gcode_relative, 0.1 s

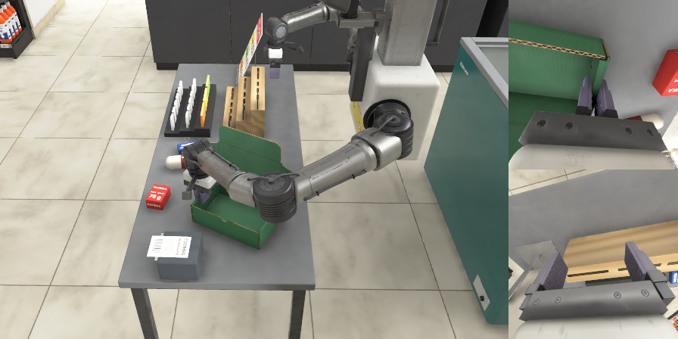R 346 -474 165, 0 0 -100, 0 100 0, 94. L 581 188 68, 0 0 -100, 89 -46 0, 9. Base. Camera 397 1279 1108, 1 -76 -65, -100 -2 0

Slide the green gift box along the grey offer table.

T2 G91 G1 X-8.3 Y-4.5 Z-0.4 A0.0 B-0.2 C-3.3 S6.5
